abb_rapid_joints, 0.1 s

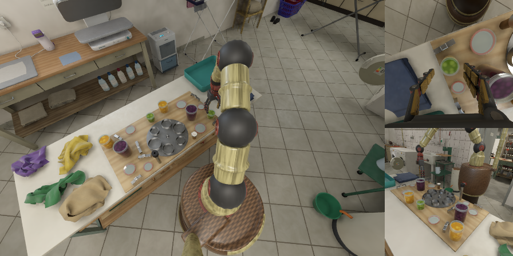R joints 39 37 24 83 -1 36 -24, 515 -400 117, -1 0 -100, 26 97 0, 82. Torso joints 327. Camera 34 145 1004, 42 -31 -85, -59 -80 0
MoveAbsJ [39.5,36.7,24.3,83.3,-0.5,35.8,-24.2], vmax, fine, tool0;
g_MoveTo 82.1;
Set_torso [326.7];

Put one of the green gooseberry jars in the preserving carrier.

MoveAbsJ [39.5,37.1,24.6,83.2,-0.4,34.9,-24.5], vmax, fine, tool0;
